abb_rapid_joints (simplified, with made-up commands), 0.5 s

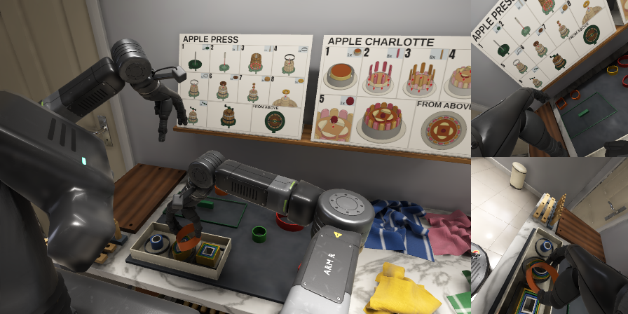R joints 94 15 -87 93 92 -65 -3, 431 76 962, -2 -15 -99, 16 97 -15, 52, tips 15 12 124, 24 80 125, 6 80 125, -10 43 56, -22 42 51. L joints 112 32 -71 84 74 -97 49, 554 152 1205, 0 0 -100, -100 0 0, 96, tips 15 12 123, 23 -106 124, 6 -106 125, -10 -40 66, -21 -39 60. Torso joints 269. Base. Camera -76 -231 1505, 83 27 -48, 30 -95 -2
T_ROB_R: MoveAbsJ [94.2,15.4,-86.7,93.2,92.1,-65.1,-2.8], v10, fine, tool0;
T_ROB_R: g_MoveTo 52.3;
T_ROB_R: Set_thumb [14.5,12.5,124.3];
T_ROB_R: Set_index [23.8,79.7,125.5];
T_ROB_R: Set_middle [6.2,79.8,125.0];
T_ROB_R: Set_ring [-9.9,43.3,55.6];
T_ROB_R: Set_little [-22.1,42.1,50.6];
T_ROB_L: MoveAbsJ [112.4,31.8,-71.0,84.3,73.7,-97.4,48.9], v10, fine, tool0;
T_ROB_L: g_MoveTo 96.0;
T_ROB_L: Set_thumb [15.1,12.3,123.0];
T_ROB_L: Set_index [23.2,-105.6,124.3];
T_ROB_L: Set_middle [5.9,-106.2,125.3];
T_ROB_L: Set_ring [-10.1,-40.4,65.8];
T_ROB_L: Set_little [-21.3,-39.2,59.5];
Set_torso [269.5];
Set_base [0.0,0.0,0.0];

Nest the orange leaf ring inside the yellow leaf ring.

T_ROB_R: MoveAbsJ [93.2,8.5,-86.9,85.0,96.2,-66.4,-15.0], v80, fine, tool0;
T_ROB_R: g_MoveTo 37.7;
T_ROB_R: Set_thumb [15.8,30.9,121.9];
T_ROB_R: Set_index [22.8,70.4,124.5];
T_ROB_R: Set_middle [6.2,70.4,123.2];
T_ROB_R: Set_ring [-10.0,42.7,55.9];
T_ROB_R: Set_little [-21.5,41.7,50.9];
T_ROB_L: MoveAbsJ [112.5,31.7,-71.0,84.2,73.8,-97.6,48.8], v10, fine, tool0;
T_ROB_L: Set_thumb [15.1,12.0,123.1];
T_ROB_L: Set_index [23.1,-105.7,124.2];
T_ROB_L: Set_ring [-10.4,-40.6,66.1];
T_ROB_L: Set_little [-21.0,-39.3,59.5];
Set_torso [268.4];
Set_base [-0.1,-0.1,0.0];
